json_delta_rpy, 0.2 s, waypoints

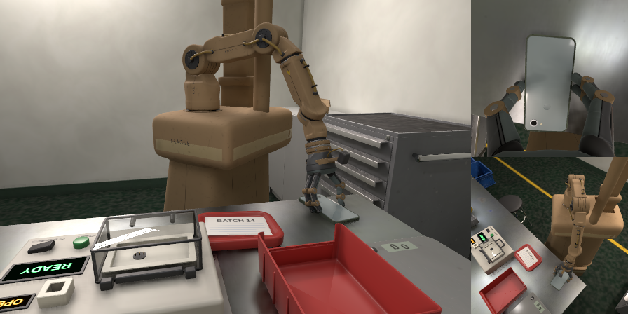R 115 421 16, 23 31 -92, 87 -49 5, 67, tips 0 -43 122, 10 37 123, -10 40 123. Camera 784 589 308, -81 -52 -26, -54 84 0

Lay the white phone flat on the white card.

{"arm": {"position": {"x": 0.4, "y": 0.0, "z": -2.4}, "rotation": {"roll": -0.2, "pitch": -0.1, "yaw": 0.0}, "grip": 0.46, "thumb": {"thumb_x": 0.0, "thumb_y": 15.3, "thumb_z": -1.1}, "index": {"index_x": 0.0, "index_y": -11.4, "index_z": -1.4}, "middle": {"middle_x": 0.0, "middle_y": -11.9, "middle_z": -1.1}}}
